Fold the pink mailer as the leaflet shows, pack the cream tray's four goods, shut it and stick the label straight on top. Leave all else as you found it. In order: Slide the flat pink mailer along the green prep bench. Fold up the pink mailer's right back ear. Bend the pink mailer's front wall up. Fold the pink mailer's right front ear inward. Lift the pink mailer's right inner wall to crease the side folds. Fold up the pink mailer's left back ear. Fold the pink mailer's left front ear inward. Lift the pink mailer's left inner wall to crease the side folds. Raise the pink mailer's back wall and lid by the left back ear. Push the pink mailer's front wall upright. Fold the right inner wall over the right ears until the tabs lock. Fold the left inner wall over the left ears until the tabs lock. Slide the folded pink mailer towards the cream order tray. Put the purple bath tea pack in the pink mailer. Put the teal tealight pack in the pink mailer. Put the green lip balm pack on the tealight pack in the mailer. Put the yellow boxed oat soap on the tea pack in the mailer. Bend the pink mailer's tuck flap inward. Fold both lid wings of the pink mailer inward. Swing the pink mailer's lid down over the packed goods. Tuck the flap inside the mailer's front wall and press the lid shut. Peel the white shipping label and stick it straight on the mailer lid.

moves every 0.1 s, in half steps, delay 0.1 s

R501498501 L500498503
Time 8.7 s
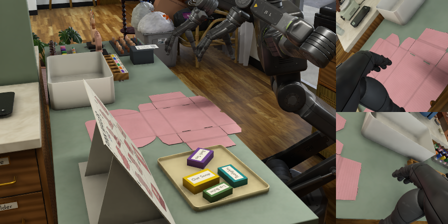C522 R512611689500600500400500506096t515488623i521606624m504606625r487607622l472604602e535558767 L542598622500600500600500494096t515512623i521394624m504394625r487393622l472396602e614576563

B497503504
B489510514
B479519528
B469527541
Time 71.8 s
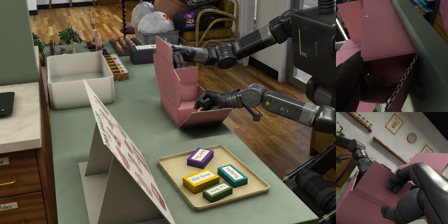C522 R510627652519564426516423438031t515524624i524569625m506570625r490540566l478539559e563630730 L523644592417553480531512405000t512459624i525449626m504446625r490457556l478458551e637631545

R507516482
hold
hold
R501504499
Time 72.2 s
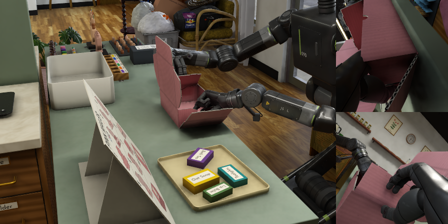C522 R511629650519564425516423438032t515524624i524570625m506570625r490540566l478539559e563631729 L523644592417553480531512405000t512459624i525449626m504446625r490457556l478458551e637631545

hold
R501508496508500503500
R503516489523500506500 L501532499494500508500
R504520485535500508500i500498500e486474508
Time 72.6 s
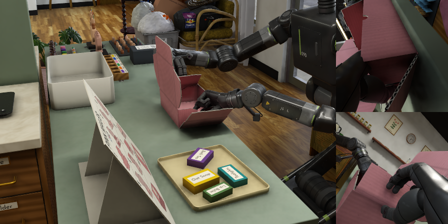C522 R511629649519565426516424437032t515524624i524571625m506570625r490540566l478539559e563631729 L523644592417553480531512405000t512459624i525449626m504446625r490457556l478458551e637631545

R506518486541500510500m500499500e483468508 L501532499494500508500
R506514489541500510500e483466505 L503530497
R506514489538500510500 L503530497493498507500
R504516490535500513500m501498500
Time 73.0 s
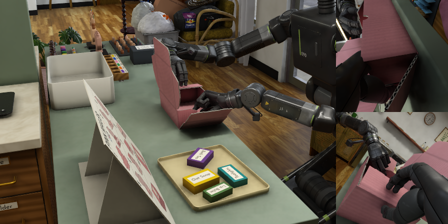C522 R511633647514583446520444420032t515524624i524570625m506571625r490540566l478539559e560625730 L522644592418554480530512405000t512459624i525449626m504446625r490457556l478458551e636631545

R504516490532500519500m501498500 L503528500494500508500
R504516490529502524500 L503528500494500508500
R503518492529504527500t499501500
R503520492528504529500
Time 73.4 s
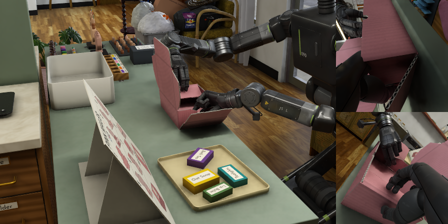C522 R512637646499595468526469408032t515523624i524570625m507570625r490540566l478539559e557619731 L523645592419555480531512406000t512459624i525449626m504446625r490457556l478458551e636631545

R502520493526504527500 L501528499494500508500
R501518496527506524500t500502500m499499500
R503518497529508522500
R501514499524506516500
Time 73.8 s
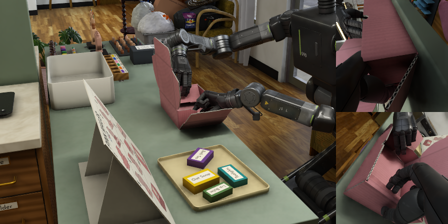C522 R511640645483597485526490404033t514522624i524570625m507570625r490540566l478539559e557617731 L523645592419555481531512406000t512459624i525449626m504446625r490457556l478458551e636630545

Rt501502500
hold
hold
R496504501503502500500t501508498i500496499m500496499 L501528499493500507500
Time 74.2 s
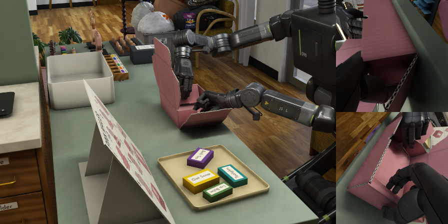C522 R511642645476597496524502403032t515523625i524570625m506569625r490540566l478539559e556616730 L523645592419555480531512406000t512459624i525449626m504446625r490457556l478458551e636630545

R493508501507504502500t502522494i499489498m500490497r500500497l501500498 L504528499494500506500
R494508503507504502500t503534487i498483495m500484494 L504530499496500504500
R497506503506502500500t504534486i498483494m499484493r500500497l501500497 L501530499497500503500
R500504500501500499500t504532486i498485495m499485494r500500497 L501530499496500501500
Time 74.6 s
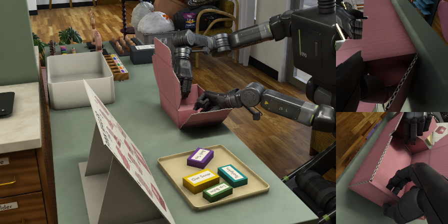C522 R510643646475597500522506403018t515531623i523564624m506564624r490540564l479540558e556615729 L523645592420556481531512406000t512459624i525448626m504447625r490457556l478458551e636630545

R500504500499500499500i498486496l500500498
R500502500496500499500i498487496r500500497l500500498
Rm500487495r500500497l500501498 L501528499496500504500
R501504499499498499500
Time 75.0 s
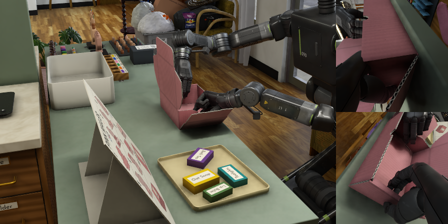C522 R510643647475597499522505403013t515533622i523560624m506561623r490540560l479540555e556615730 L523645592421558481531511406000t512459624i525448626m504447624r490457556l478458551e636630545

R501502496499498499500t504529487r500501497l500501498
R501502496
R503502494497498500500i499492497m499492496l500501498
R504500493496498499500t504529487i499490496m499489495r500501499
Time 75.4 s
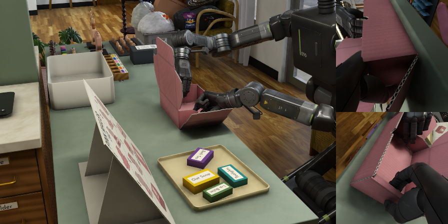C522 R510643647475597499522505403006t515536621i522556623m506557622r490541558l478541553e556615730 L523645593421558481531511406000t512459624i525448626m504447624r490457556l478458551e636630545

Rm499488495
Rr500501499
R503502494496498499500r499501499l500500499
R503502497486494497500t503528487
